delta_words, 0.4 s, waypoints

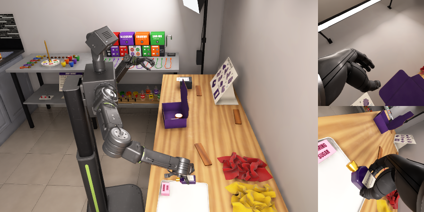R 114 925 862, 28 96 -2, 6 0 100, 39, tips 13 12 105, 20 64 106, 5 63 105, -8 34 48, -18 34 43. L -79 655 1662, 71 58 -40, -50 82 29, 32, tips 12 -18 104, 18 -61 105, 4 -62 105, -11 -62 102, -23 -64 91. Base. Camera 1037, -2 51 86, 100 3 0

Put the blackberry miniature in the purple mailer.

R left 1 up 2 away 1 tipaway 0 close 15t501517498i499493499m500492498r500501499l500501500 L left 2 away 2t500500500i500500500m500501500l500500500 B479559501
